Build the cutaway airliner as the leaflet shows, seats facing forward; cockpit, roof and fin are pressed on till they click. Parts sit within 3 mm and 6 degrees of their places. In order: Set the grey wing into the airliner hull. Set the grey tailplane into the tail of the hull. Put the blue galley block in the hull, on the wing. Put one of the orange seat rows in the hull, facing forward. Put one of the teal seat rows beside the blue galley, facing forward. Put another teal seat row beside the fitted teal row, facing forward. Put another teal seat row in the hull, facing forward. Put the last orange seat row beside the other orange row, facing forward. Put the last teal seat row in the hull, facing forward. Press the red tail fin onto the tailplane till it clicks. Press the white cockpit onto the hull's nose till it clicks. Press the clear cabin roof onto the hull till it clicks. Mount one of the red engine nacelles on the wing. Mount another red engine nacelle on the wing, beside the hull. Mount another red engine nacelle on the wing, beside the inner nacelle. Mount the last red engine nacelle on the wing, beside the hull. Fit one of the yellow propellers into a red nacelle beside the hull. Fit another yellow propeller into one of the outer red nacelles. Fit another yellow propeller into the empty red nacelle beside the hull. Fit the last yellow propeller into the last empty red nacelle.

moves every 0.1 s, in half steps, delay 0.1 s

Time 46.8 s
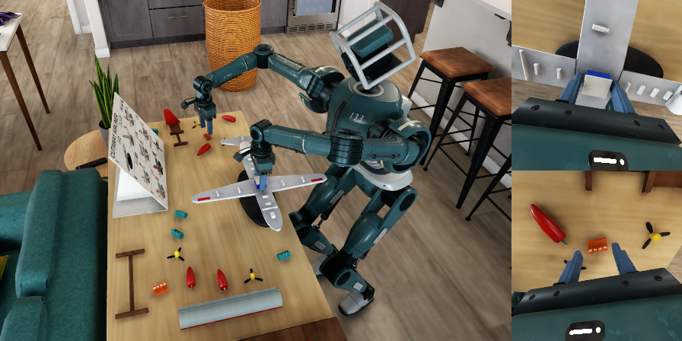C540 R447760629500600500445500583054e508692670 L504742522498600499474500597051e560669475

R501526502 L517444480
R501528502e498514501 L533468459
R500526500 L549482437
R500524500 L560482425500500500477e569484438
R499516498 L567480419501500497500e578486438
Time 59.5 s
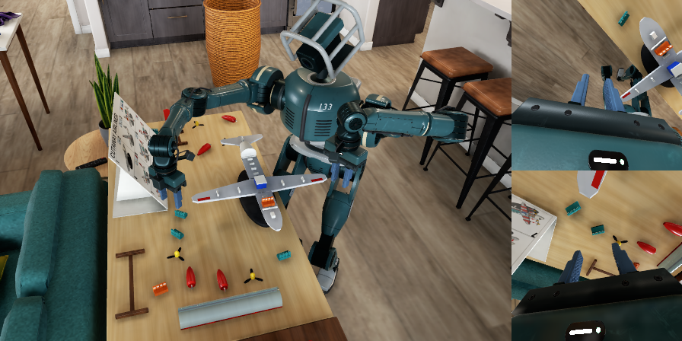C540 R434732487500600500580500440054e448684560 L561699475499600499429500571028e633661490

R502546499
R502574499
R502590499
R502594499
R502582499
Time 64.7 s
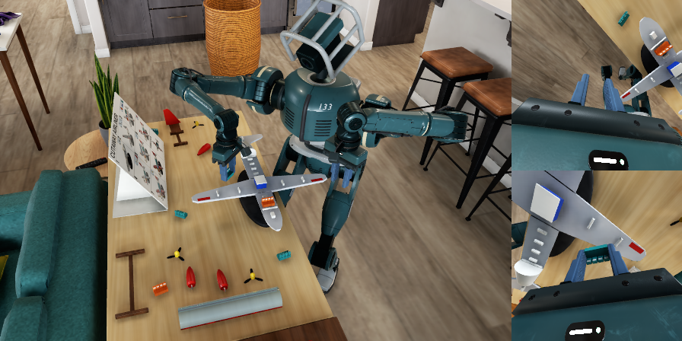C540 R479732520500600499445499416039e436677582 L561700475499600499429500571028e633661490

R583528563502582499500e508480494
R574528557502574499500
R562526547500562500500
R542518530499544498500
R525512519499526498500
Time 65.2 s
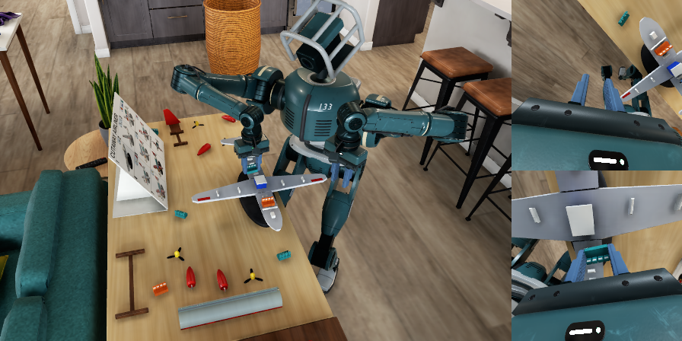C540 R498738534500600499406500465039e438673580 L561700475499600499429500571028e633661490

R513506509502514499500
R507504505502508499500
hold
R501500502500502500500
hold
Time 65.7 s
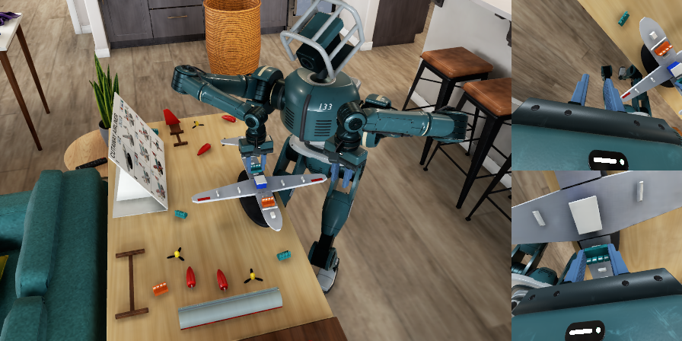C540 R501740536501600500403501474039e439673578 L561700475499600499429500571028e633661490

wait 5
R501502497
R501504497
R501506497
R500508500
R500508500
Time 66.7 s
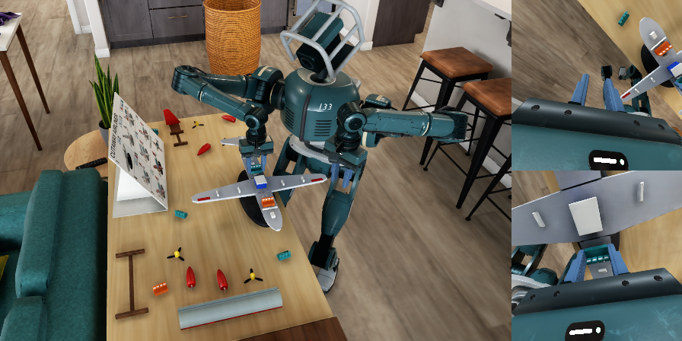C540 R501740536501600500403501475039e439673578 L561700475499600499429500571028e633661490

R500506500
R500506500
R500506500
R500508500
R500508500
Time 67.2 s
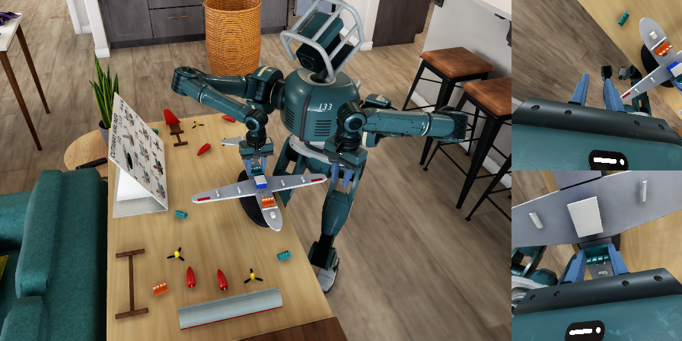C540 R501742536501600500403501475039e439674577 L561700475499600499429500571028e633661490

R500506500
R500504500
hold
hold
R500502500500500500511
hold
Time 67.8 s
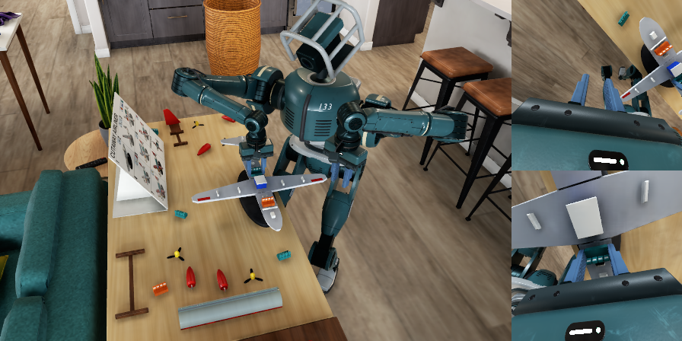C540 R501743536501600500403501475039e439674577 L561700475499600499429500571028e633661490

hold
hold
R500480500
R500446500
R487434502500490500500
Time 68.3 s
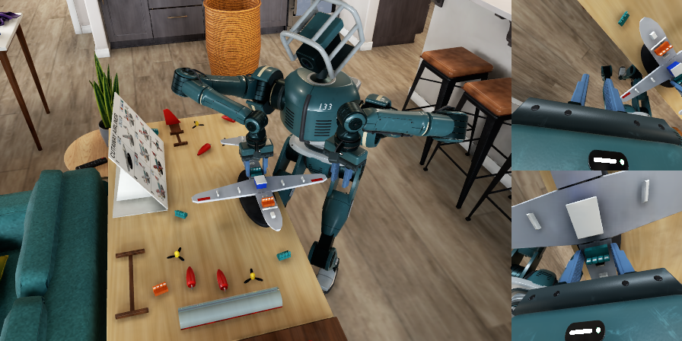C540 R501742536501600500403501474050e439674577 L561700475499600499429500571028e633661490

R468454507500474500500
R443474511500456500500e475506557
R423476516500440500500
R413472519500432500504
R412472520500428500500
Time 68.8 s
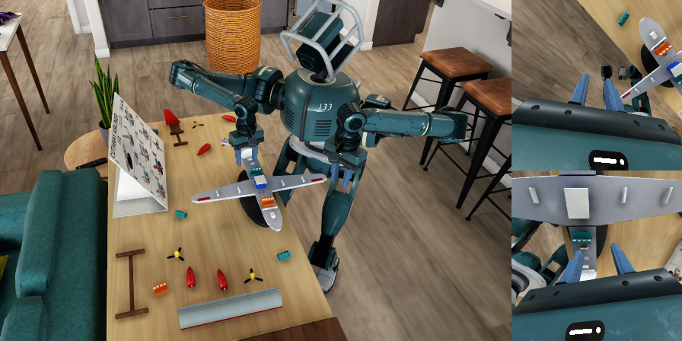C540 R490731538501600499414501448050e435673589 L561700475499600499429500571028e633661490

R411472518500428500500
R411472518501428502500
R411472518501428502500e492516560
R409470519501428502500
R417472517500432500500
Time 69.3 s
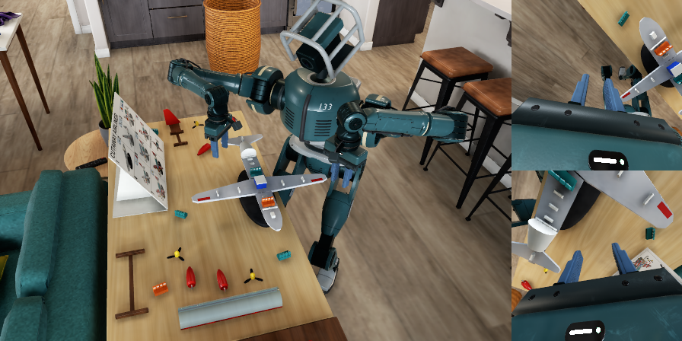C540 R467723543501600500462500408054e430680608 L561700475499600499429500571028e633661490

R428478516500440500500
R444482513500454500500
R462488508499468503500
R478492505499480503500
hold
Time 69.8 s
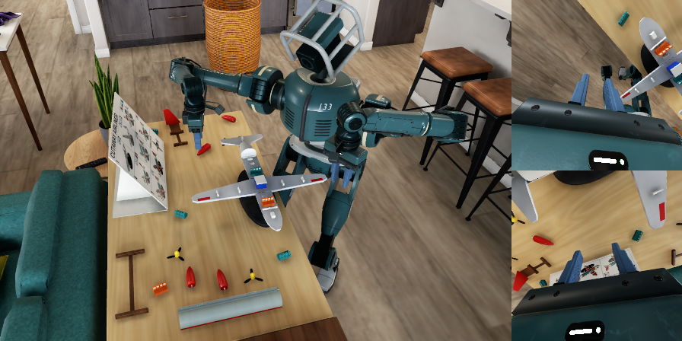C540 R450718547501600499508499400054e430683616 L561700475499600499429500571028e633661490

R497500499
hold
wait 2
B500500501
B500501510
B499502527
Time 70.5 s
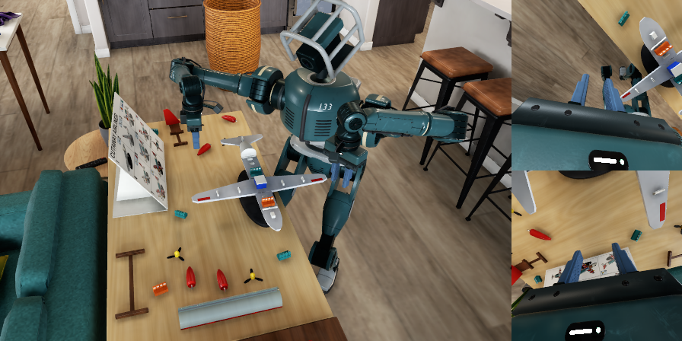C540 R448718547500600499512499401054e430683617 L561700475499600499429500571028e633661490

R502498499 B499503546
B499503559
B499503563
B499503559
B499503548
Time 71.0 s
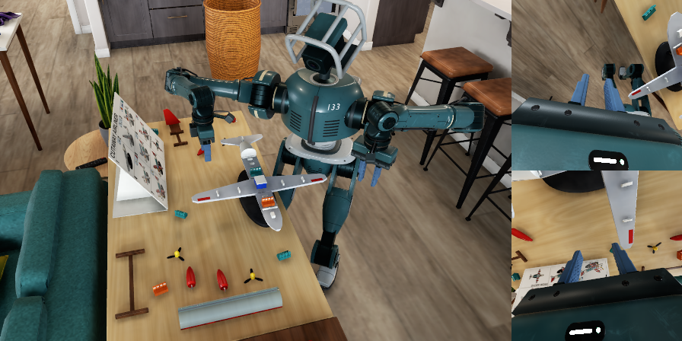C540 R460717527500600499529499404054e429683595 L584700477499600499418500557028e650661503

B500502529
hold
hold
hold
hold
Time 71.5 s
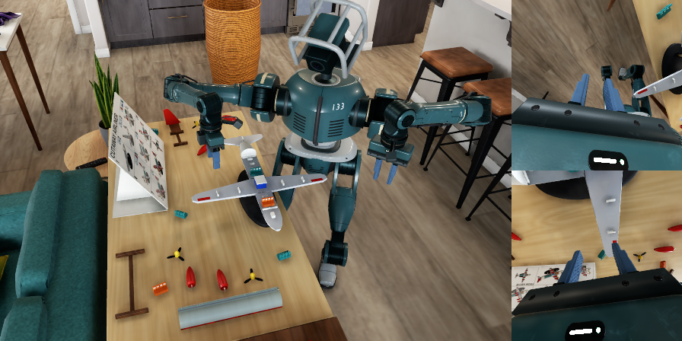C540 R465717519500600499536499407054e430683582 L592700479499600499414500551028e659661511

hold
hold
R484508490502496499500
R468516476505490497500
R447528462509482495500
R432536454511474495500
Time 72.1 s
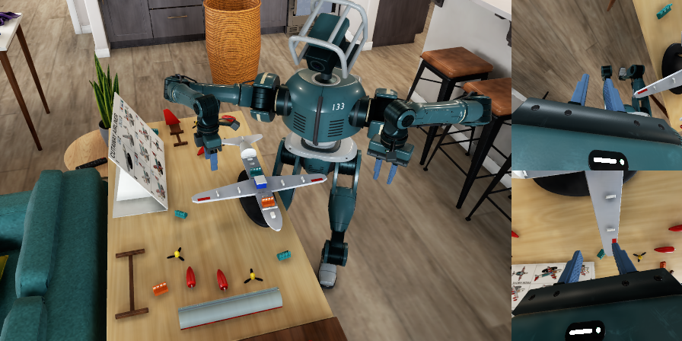C540 R462719517501600501539500408054e430684581 L593699479499600499414500551028e658661511

R421546450512468494500
R419554451513464491500
R423566458516460487500
R428576469517454485500
R441588490518448482500
